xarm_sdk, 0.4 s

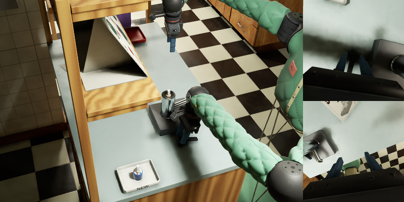R 648 -241 233, 0 0 -100, 0 -100 0, 66. L 663 133 40, 25 4 -97, 17 -99 0, 35. Base. Camera 933 1125 1185, -11 -72 -68, -99 14 1
right.set_servo_cartesian([648.0, -241.4, 233.4, 179.9, 0.2, 0.0])
right.set_gripper_position(513)
left.set_servo_cartesian([663.2, 132.7, 39.8, 179.9, -14.6, 9.7])
left.set_gripper_position(271)
base.move(0.0, 0.0, 0.0)

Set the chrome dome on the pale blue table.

right.set_servo_cartesian([647.5, -241.6, 233.7, 179.9, 0.2, 0.0])
left.set_servo_cartesian([661.3, 130.7, 131.2, 180.0, -10.5, 9.8])
